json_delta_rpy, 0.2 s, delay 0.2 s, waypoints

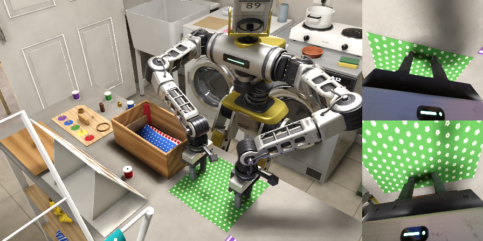R 432 76 13, 0 0 -100, 100 0 0, 44. L 433 268 14, 0 0 -100, 100 0 0, 45. Base. Camera 1049 610 852, -57 -56 -59, -67 74 -5

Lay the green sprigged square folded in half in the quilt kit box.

{"right": {"position": {"x": 0.1, "y": 0.0, "z": -0.6}}, "left": {"position": {"x": 0.0, "y": 0.0, "z": -2.0}, "grip": 0.37}}
